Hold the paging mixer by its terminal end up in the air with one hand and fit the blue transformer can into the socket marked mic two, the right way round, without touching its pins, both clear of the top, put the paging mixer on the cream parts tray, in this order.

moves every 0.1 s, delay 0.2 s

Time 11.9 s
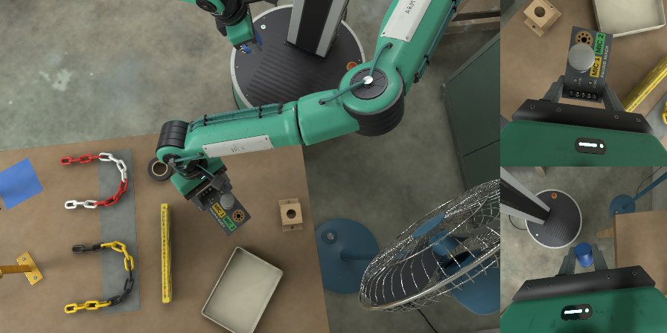C578 R505708372536593502519495402031e404675411 L487733284527588461419499441070e559651314

R489496481501501495500 L545490505500518499500
R481494470502501492500 L541491506500518499500e547483490
R476493461501501490500 L536491508499518499500e544485493
R476492456501502489500 L531491509499518500500e540487496
R477491453501502488500 L526492510500519500500e534489499
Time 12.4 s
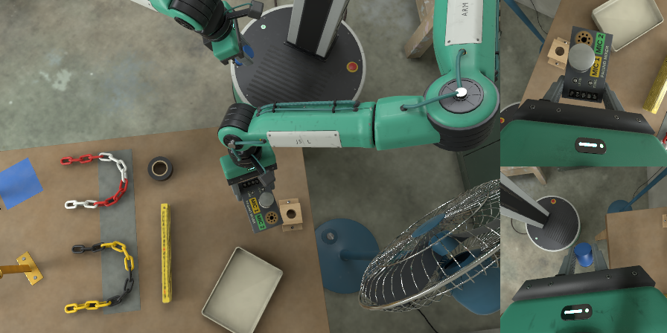C578 R498706358546589504517495402031e402676415 L509728287513588455404500473070e586642306

R480490452502502487500 L521492510500519500500
R484489451502502487500 L517491511499518500500
R490488449501502487500 L514492512499518500500
R497488448501502487500 L511492513499518500500
R505488448502502487500 L509493513499518499500
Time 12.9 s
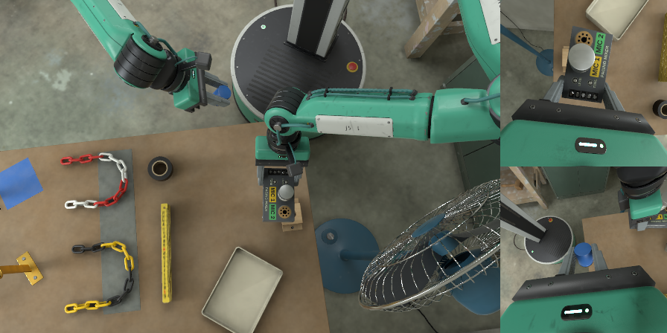C578 R488701331566575505513495401031e407680408 L520725293496588453400499508070e605636306

R514488449502502487500 L507493513500518499500
R523488451501502488500 L505492514500518500500
R529488454501502489500 L503492515499518501500
R533488456501502489500 L501492516499518501500e513494503
R535492461501502487500 L501493515499517500500
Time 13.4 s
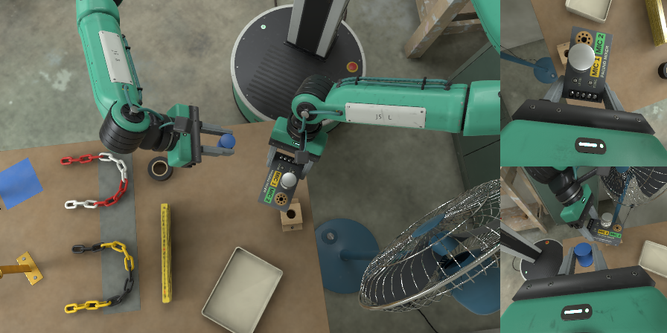C578 R494696306581558506509497400031e420682393 L523723299482588457408500539070e614634308

R535499470502502486500 L500494515499517500500
R529507483502502487500 L500495512500514500500
R519509498501502491500 L500494509500509500500
R509507506501501495500 L499495506499505500500
R502503506
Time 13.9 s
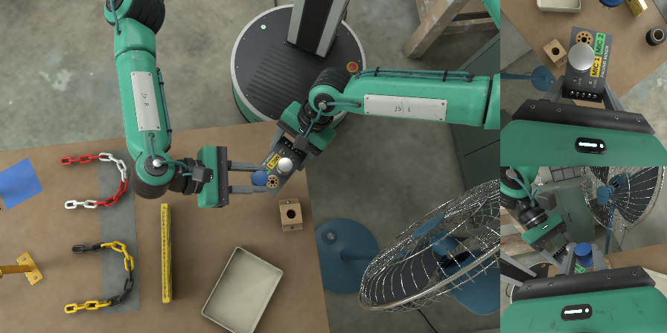C578 R511695289593537505506499400031e441684378 L524720306470589465423500564070e621632309

R501500503500500499500
hold
hold
L500498501499500501500
hold
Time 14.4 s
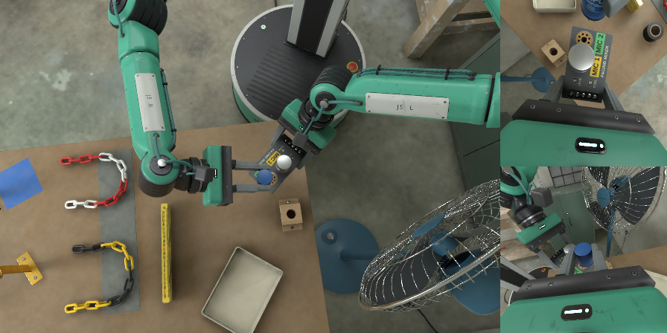C578 R512697290594534504505500400031e442688379 L523720307469588465425500566070e622631310

R499498503 L500498502
hold
hold
hold
hold
hold
